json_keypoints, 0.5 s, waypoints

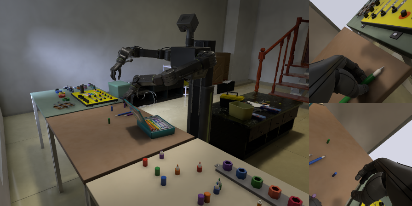R 581 -203 217, 0 0 -100, 98 18 0, 21, tips 13 22 104, 20 57 106, 5 56 105, -8 34 55, -18 33 50. L 511 -189 13, -1 0 -100, -100 9 1, 7, tips 12 -29 105, 20 -48 105, 5 -48 105, -8 -34 53, -18 -33 48. Base. Camera 1235 1163 517, -56 -77 -31, -81 59 0
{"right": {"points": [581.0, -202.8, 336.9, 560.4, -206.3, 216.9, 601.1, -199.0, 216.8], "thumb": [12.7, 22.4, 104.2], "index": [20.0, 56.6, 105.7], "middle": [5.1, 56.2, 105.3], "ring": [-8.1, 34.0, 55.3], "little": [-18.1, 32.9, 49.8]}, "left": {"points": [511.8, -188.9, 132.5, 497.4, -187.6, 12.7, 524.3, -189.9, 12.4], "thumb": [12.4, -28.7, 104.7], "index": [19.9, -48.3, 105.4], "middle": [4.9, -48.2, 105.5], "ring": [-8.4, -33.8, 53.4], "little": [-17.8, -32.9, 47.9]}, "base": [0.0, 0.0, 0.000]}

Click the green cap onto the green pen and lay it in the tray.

{"right": {"points": [584.7, -193.5, 328.4, 565.1, -196.3, 208.3, 605.5, -189.7, 208.5], "thumb": [12.8, 22.4, 104.2], "index": [19.9, 56.5, 105.7], "middle": [5.2, 56.5, 104.8], "ring": [-8.1, 34.0, 54.7], "little": [-17.9, 33.0, 49.8]}, "left": {"points": [515.7, -145.8, 184.9, 505.4, -144.4, 64.9, 525.3, -146.4, 64.9], "thumb": [14.4, -44.3, 99.0], "index": [18.1, -40.2, 102.4], "middle": [4.9, -40.2, 101.6], "ring": [-8.3, -33.9, 49.8], "little": [-17.6, -33.6, 44.5]}}
